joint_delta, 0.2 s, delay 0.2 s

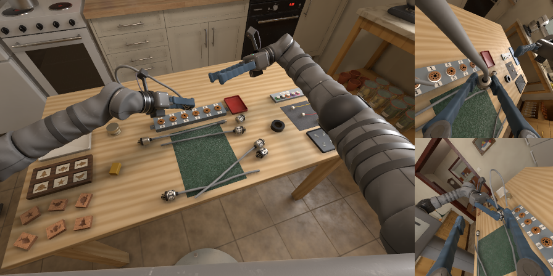R joints 70 17 -52 35 -90 124 -102, 630 -61 251, -34 92 -18, 83 20 -52, 97. L joints 56 45 -67 109 -134 45 -139, 613 49 154, 53 -65 -54, -35 -75 56, 30. Camera 95 -3 619, 61 -3 -79, -4 -100 0

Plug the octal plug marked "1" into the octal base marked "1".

R500500500501500500501527 L580506419464482552351470
